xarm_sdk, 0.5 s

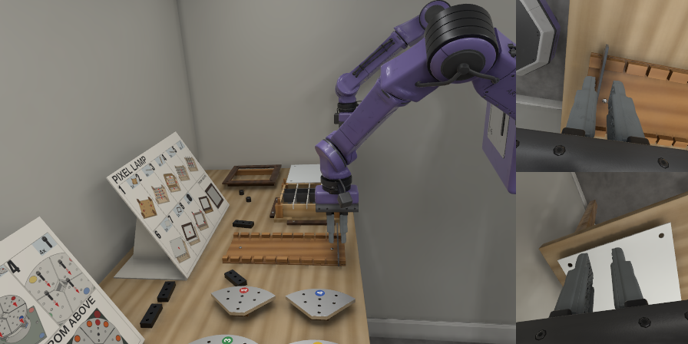R 531 -340 131, 0 0 -100, 0 100 0, 23. L 482 235 69, 0 0 -100, 99 17 0, 17. Base. Camera 349 1060 531, 34 -88 -33, -94 -33 -8
right.set_servo_cartesian([530.7, -339.7, 131.0, 180.0, 0.2, -179.9])
right.set_gripper_position(209)
left.set_servo_cartesian([481.8, 235.2, 68.8, 180.0, 0.1, 99.7])
left.set_gripper_position(153)
base.move(0.0, 0.0, 0.0)

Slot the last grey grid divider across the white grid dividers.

right.set_servo_cartesian([530.7, -340.5, 130.6, 179.9, 0.2, -179.9])
left.set_servo_cartesian([486.6, 205.9, 32.2, 179.9, 0.1, 99.3])
base.move(0.2, 0.0, 0.0)
